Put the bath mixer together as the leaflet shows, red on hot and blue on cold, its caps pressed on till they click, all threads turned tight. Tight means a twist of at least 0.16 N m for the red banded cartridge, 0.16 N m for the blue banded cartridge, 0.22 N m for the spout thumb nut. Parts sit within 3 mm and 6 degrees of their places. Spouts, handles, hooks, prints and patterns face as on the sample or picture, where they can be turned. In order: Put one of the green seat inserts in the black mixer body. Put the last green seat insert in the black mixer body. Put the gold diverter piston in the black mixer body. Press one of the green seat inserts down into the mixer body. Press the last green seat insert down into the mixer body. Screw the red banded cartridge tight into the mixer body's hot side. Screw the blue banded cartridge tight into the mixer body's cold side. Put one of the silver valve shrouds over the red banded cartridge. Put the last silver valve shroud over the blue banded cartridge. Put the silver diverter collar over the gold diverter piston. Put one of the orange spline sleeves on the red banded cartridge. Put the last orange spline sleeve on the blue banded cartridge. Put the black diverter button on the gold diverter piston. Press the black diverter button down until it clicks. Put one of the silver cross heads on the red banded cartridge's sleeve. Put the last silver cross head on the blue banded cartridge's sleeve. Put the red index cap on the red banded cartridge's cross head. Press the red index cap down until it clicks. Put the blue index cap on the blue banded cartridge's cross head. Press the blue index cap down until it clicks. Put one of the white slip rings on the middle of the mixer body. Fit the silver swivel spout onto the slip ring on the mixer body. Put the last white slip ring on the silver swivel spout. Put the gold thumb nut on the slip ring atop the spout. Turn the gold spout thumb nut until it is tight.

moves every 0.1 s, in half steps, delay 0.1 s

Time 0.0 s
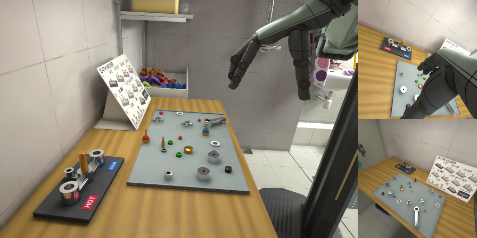C525 R548531362500600500411500545115t519487648i527625649m505626650r484626645e616510420

hold
Rm500498500
Ri497500500m500477498r500488501
Ri495500500m501448482r500451492
Ri493500499m502435455r502430465
Rm502453450r503440438
Rm502480464r504472445
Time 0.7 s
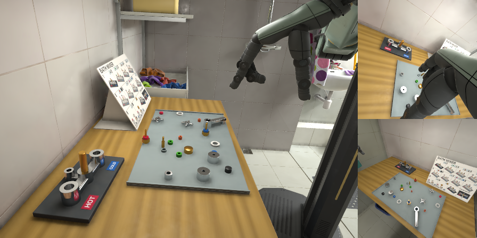C525 R548531362500600500411500545086t519487648i521622649m506563619r484563624e616510420

hold
Rm500498492r500500491
Ri500501500m500500494r500500497
R491506511t500503501i500497500m500500496
R480514528500498500500t500507501i500494500
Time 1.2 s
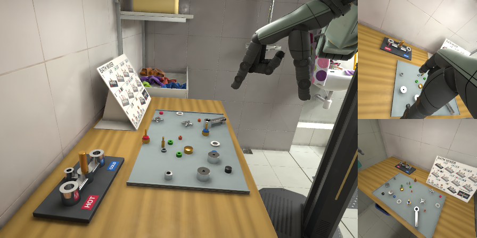C525 R548531362500600500411500545080t520487647i520621650m508552591r487549580e616510420

R466524547500490500500t500510501i500491500
R455530562500480502500t500511500i500490500
R448536570500474502500t500510500i500490500
R448536570500472502500t500510500i500489498
R450534568500472502500t500510500i500489492
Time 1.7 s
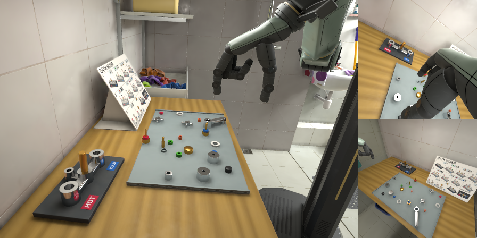C525 R537539377499600500405499530058t520502649i520606650m508553590r487549580e613521431

R450534568500472502500t500510496i501490487
R450536568500472502500t500511488i501491483
R450536570500472502500t501510484i501495490
R448536570500472502500t502508484i501497494
R448536570500472502500i501497498
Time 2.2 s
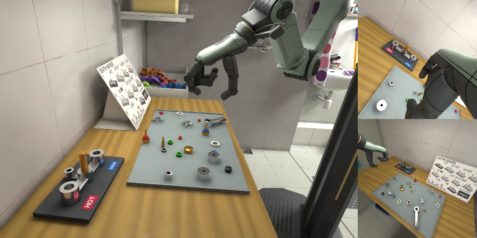C525 R523548396498600500400498503033t521519635i522590632m508553590r487549580e610533448

R450536568500474502500t500501499i500500499
R450536568498474502500t500506499i501494498m500500498r500500498
R453536564498472504500t500501499i500499500m500500499r499500500
R459538557500472504500t500501500i500499500
R471538540500478502500t501504498i501495499m500500498r500500499
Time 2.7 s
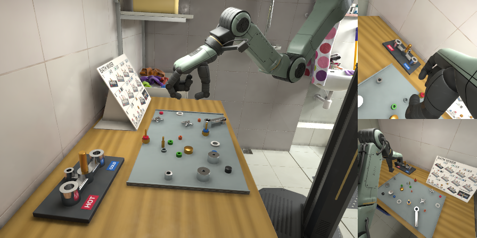C525 R509559414496600499403496476025t522525629i522586630m508553589r486548579e607539464

R484538521500486500500t500499499i500501500m500500501r500500501
R493526507t500501499i500499500m500500501r501500500
R500510502t500498500i499504501r500500501
R500500502500500502500
hold
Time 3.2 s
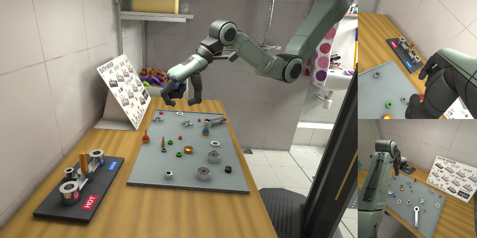C525 R506565418496600499406496467025t522525628i522586630m508553589r487548579e606540469

hold
hold
R500500502 B500500501
hold
B500500503
R500498504 B500500504
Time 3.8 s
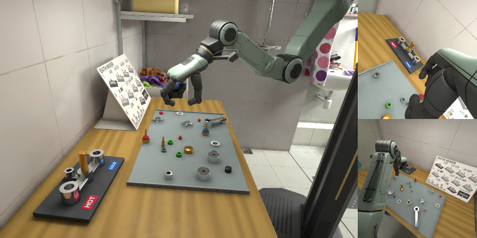C525 R505565418496600499406496467026t522525628i522587630m508553589r486549580e607540469

R497500506500502500500 B500500504
R497500508 B500500504
R497500510500502500500 B500500506
R497500510 B500500507
R497500512500502500500 B500500507
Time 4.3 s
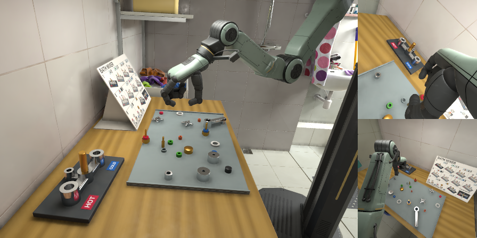C525 R506565417496600499406496466026t522525628i522587630m508553589r486549580e607541469

R494500515 B500500507
R492500517500502500500 B500500508
R492500517500504500500 B500500509
R494500519500504500500 B500500510
R493500521500504500500 B500500511
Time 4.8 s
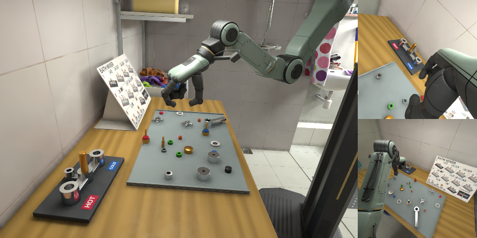C525 R506565416496600498406496466026t522525628i522587630m508553589r486549580e607541468

R491500523500504500500 B500500511
R490500525500504500500 B500500512
R489500529500504500500 B500500513
R489500529500504500500 B500500513
R487498528500506500500 B500500513
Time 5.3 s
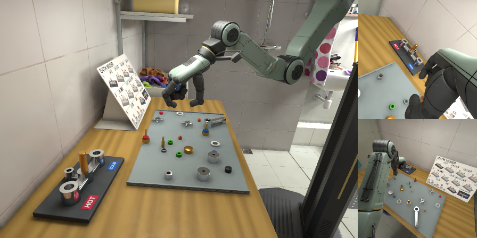C525 R507565415496600498406496465026t522525628i522587630m508553589r486549580e607541468

R486498532500506500500 B500500514
R488498532500506500500 B500500516
R487500532500506500500 B500500516
R486500534500506500500 B500500516
R485500538502506500500 B500500517
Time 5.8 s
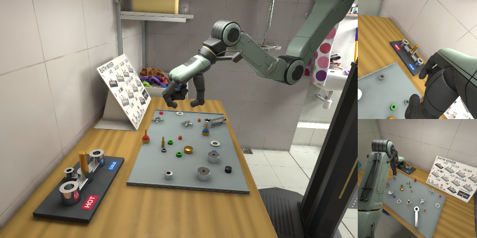C525 R507565414496600498406496465026t522525628i522587630m508553589r486549580e607541467

R484500539502506500500 B500500518
R483500541500506500500 B500500518
R482500541500506500500 B500500518
R483500543500508500500 B500500519
R483500543500508500500 B500500520
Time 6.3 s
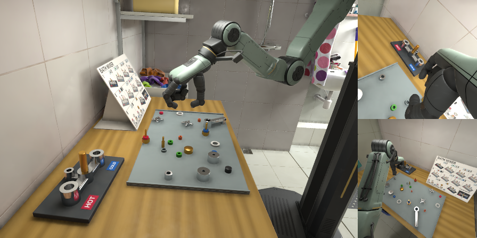C525 R507565413496600498407496464026t522525628i522587630m508553589r486549580e607542466

R481500544500508500500 B500500520
R482498547500508500500 B500500520
R481500548500508500500 B500500521
R480500548502508501500 B500500522
R480500550502508501500 B500500522
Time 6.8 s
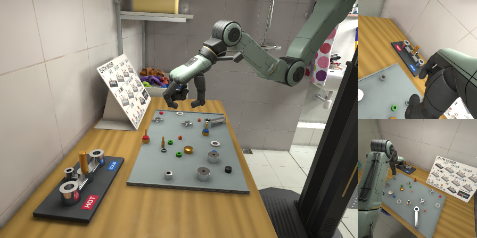C525 R508565413496600498407496464026t522525628i522587630m508553589r486549580e607542465

R479500550500508500500 B500500522
R479500552500510500500 B500500522
R478500554500510500500 B500500523
R479500554500508500500 B500500523
R478500554500508500500 B500500523
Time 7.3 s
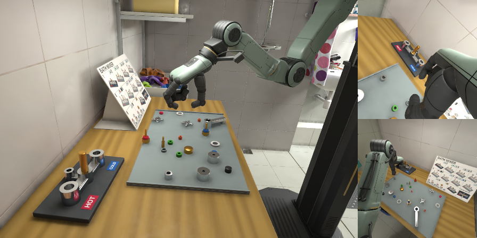C525 R508565412496600498407496464026t522525628i522587630m508553589r486549580e608543464

R478500554502510501500 B500500523
R478500554502510501500 B500500524
R477500556500510500500 B500500524
R476498556500510500500 B500500524
R477498556500510500500 B500500525
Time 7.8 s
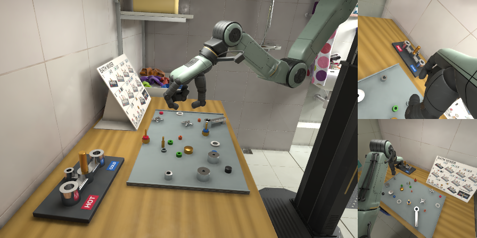C525 R508565412496600498407496464026t522525628i522587630m508553589r486549580e608543463

R476500556500510500500 B500500525
R476500556502510501500 B500500525
R476500559502510501500 B500500525
R476500560500510500500 B500500525
R475500559500510500500 B500500525
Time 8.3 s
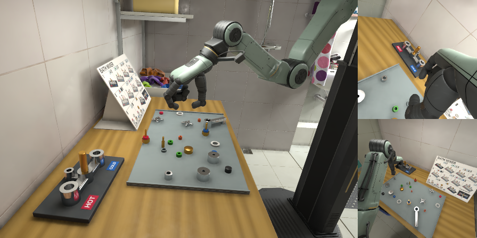C525 R508565411496600498407495463026t522525628i522587630m508553589r486549580e609544462

R476500560501510498500 B500500525
R474500559501510498500 B500500525
R476500559502510501500 B500500525
R475500558501510501500 B500500525
R475500559500510500500 B500500525
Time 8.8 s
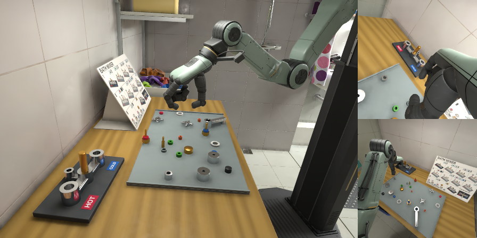C525 R508565412496600498407496463026t522525628i522587630m508553589r486549580e609544461

R476500560500510500500 B500500525
R476500558500510500500 B500500525
R476500559500510500500 B500500525
R476500560501510501500 B500500525
R475500559501510501500 B500500524
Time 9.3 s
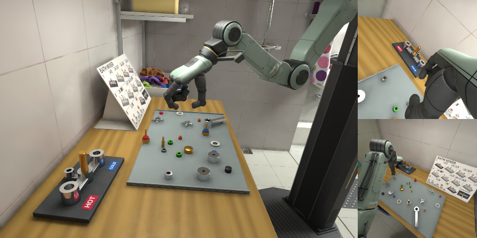C525 R508565411496600498407496463026t522525628i522587630m508553589r486549580e609544460

R476500558500510500500 B500500524
R476500559500510500500 B500500524
R476500557502510499500 B500500524
R477500555502510499500 B500500524
R476500555501510502500 B500500523
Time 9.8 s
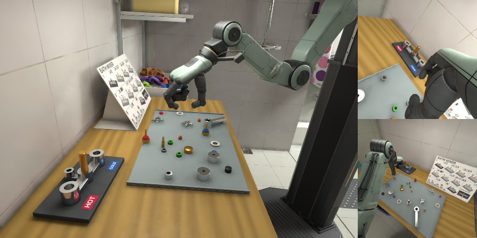C525 R508565412496600498407496463026t522525628i522587630m508553589r486549580e609544459

R476500556501510502500 B500500523
R478498556500510500500 B500500523
R479498555500510500500 B500500523
R478500552500508500500 B500500522
R478500553500508500500 B500500521
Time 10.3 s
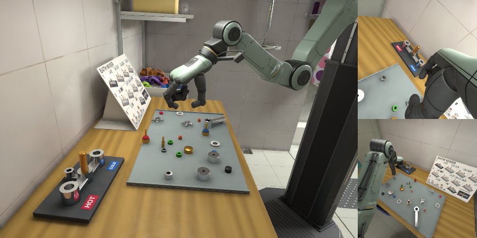C525 R508565412496600498407496464026t522525628i522587630m508553589r486549580e610544458

R478500554500510500500 B500500521
R479500553501510502500 B500500521
R479500550503508501500 B500500520
R480500549502508499500 B500500520
R480500546500508500500 B500500519
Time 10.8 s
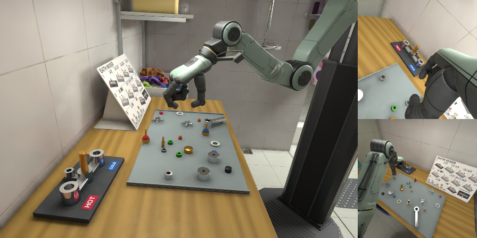C525 R508565413496600498407495464026t522525628i522587630m508553589r486549580e610544457

R480500545500508500500 B500500519
R482500546500508500500 B500500518
R483500545500508500500 B500500518
R482500545500508500500 B500500517
R483498542501506502500 B500500517
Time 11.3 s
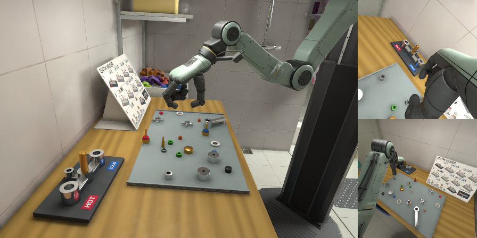C525 R508565414496600498407496464026t522525628i522587630m508553589r486549580e610544457

R482498542501506502500 B500500516
R485500538502508499500 B500500516
R484500538502508499500 B500500515
R486500537500506500500 B500500514
R485500537500506500500 B500500513
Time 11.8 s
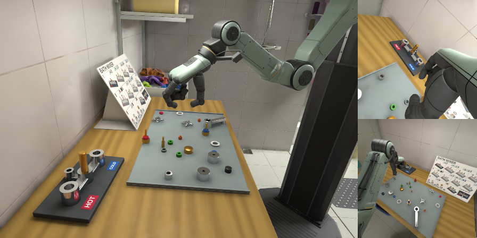C525 R507565414496600499406496465026t522525628i522587630m508553589r486549580e611543456

R486500534500506500500 B500500513
R487498531500506500500 B500500513
R489500531 B500500512
R488500529500504500500 B500500511
R487500529500506500500 B500500510
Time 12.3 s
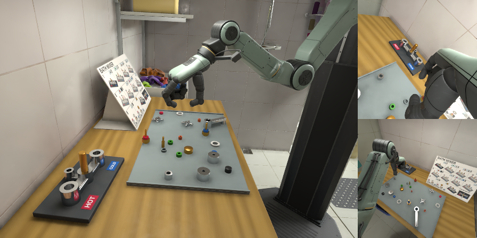C525 R507565415496600498406496465026t522525628i522587630m508553589r486549580e611543456

R489500526 B500500509
R490500525501504502500 B500500509
R492500523501504502500 B500500508
R494500518500504500500 B500500507
R492500518500504500500 B500500507
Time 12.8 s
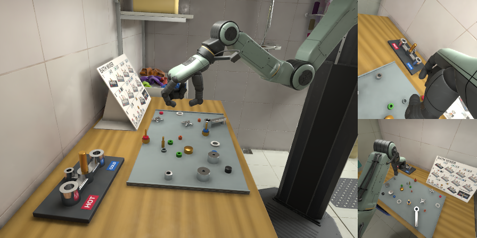C525 R506565416496600498406495466026t522525628i522587630m508553589r486549580e611543456

R492500518 B500500506
R494500516500502500500 B500500505
R495498514500504500500 B500500504
R495498513 B500500504
R496500511 B500500503
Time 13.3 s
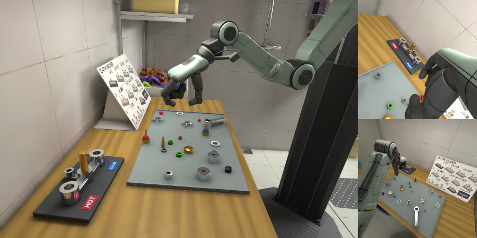C525 R506565417496600498406495467026t522525628i522587630m508553589r486549580e611543456

R497500507
R497500507500502500500 B500500501
hold
hold
R502500502 B501500500
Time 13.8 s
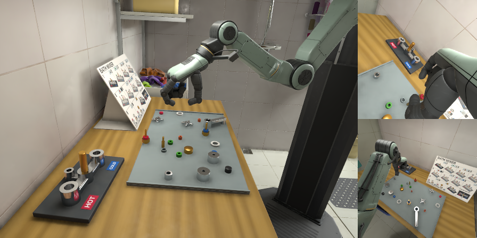C525 R506565418496600498406495467026t522525628i522587630m508553589r486549580e611543456

R505500503 B502500500
R505500505 B504500500
R505500505 B505500500
R506500507 B505500500
R508502508 B505500500
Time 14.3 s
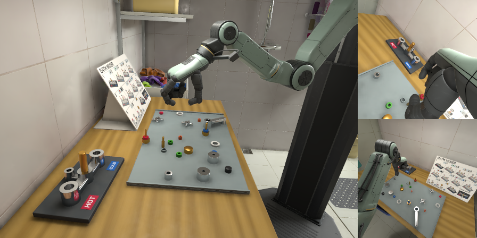C525 R506565418496600498406495467026t522525628i522587630m508553589r486549580e611544456

R511500512 B507500500
R513500512 B508500500
R510500510 B509500500
R511502512 B509500500
R514500515 B510500500
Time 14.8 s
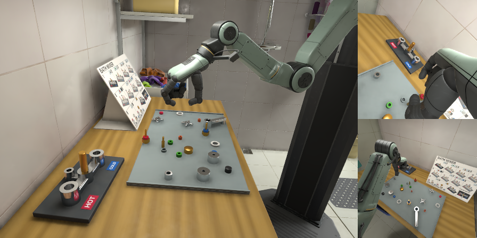C525 R506565418496600498406495467026t522525628i522587630m508553589r486549580e611545455

R516500517 B511500500
R516500517 B512500500
R516500517 B512500500
R518500517 B513500500
R518500518 B514500500
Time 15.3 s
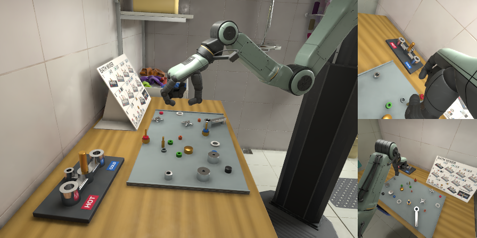C525 R506565418495600498406495467026t522525628i522587630m508553589r486549580e610547452

R519500520 B514500500
R521500522 B514500500
R521500522 B515500500
R521500522 B516500500
R521500522 B516500500
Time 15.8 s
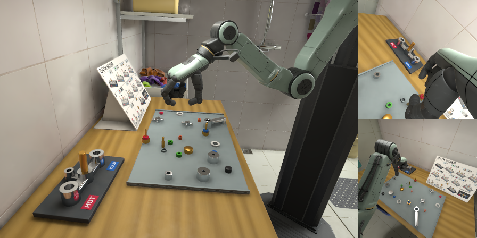C525 R506565418495600498406495467026t522525628i522587630m508553589r486549580e609550449

R521500522 B516500500
R522500524 B516500500
R524502525 B517500500
R524500525 B517500500
R524500523 B517500500
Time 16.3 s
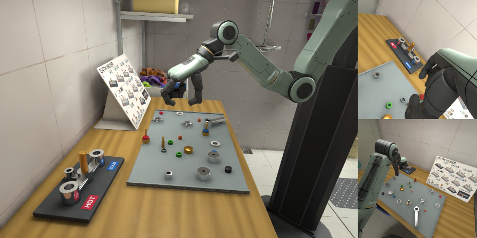C525 R506565418495600498406495467026t522525628i522587630m508553589r486549580e609552446

R523500522 B517500500
R524500523 B517500500
R522500526 B517500500
R522500526 B517500500
R524500523 B517500500
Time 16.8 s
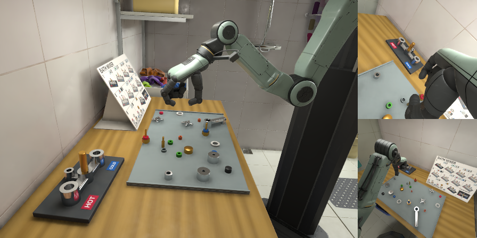C525 R506565418495600498406495467026t522525628i522587630m508553589r486549580e608554441

R524500523 B517500500
R521500522 B516500500
R521502522 B516500500
R521500522 B516500500
R521500522 B515500500
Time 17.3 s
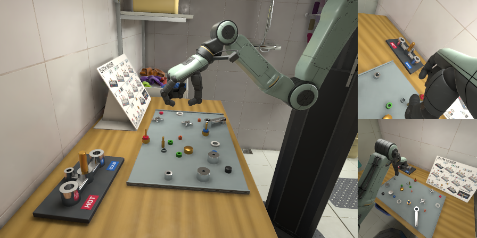C525 R506565418496600498406495467026t522525628i522587630m508553589r486549580e607556437

R521500522 B514500500
R519498520 B514500500
R519500520 B514500500
R518500518 B513500500
R516500517 B513500500
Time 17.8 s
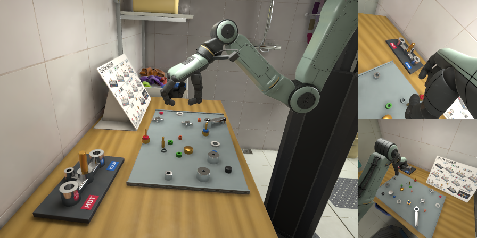C525 R506565418495600498406495467026t522525628i522587630m508553589r486549580e607557432

R516500517 B512500500
R516500515 B511500500
R516500515 B510500500
R514500515 B510500500
R511500512 B509500500
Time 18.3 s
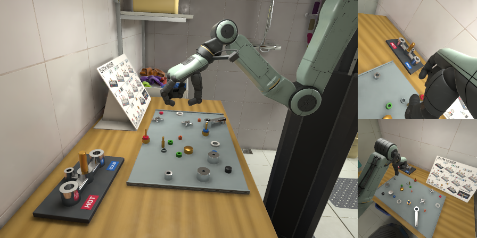C525 R505565418496600498406495467026t522525628i522587630m508553589r486549580e606557428

R510500510 B508500500
R510500510 B507500500
R508500510 B506500500
R508500508 B505500500
R505500505 B504500500
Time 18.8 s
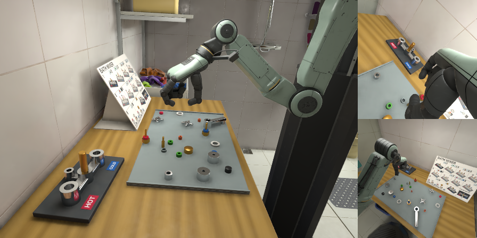C525 R505565418496600498406495467026t522525628i522587630m508553589r486549580e605558426

R503500503 B503500500
R503498503 B503500500
R503498503
hold
hold
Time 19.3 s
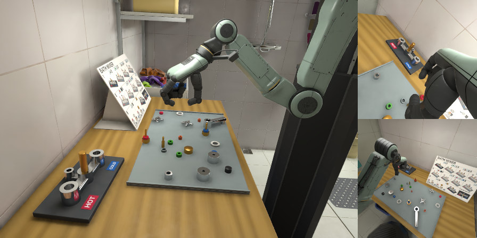C525 R505565418496600498406495467026t522525628i522587630m508553589r486549580e605558424

hold
R500508500e500508500
R500524500e500524500
R500538500e500538500
R500548500e504542499
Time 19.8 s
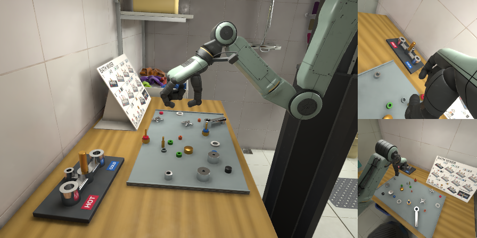C525 R505568418496600498406495467026t522525628i522587630m508553589r486549580e605560424

R500550500e506542499
R500546500e504542499
R500542500e502542500
R500542500e500540500
R500538500e500540500
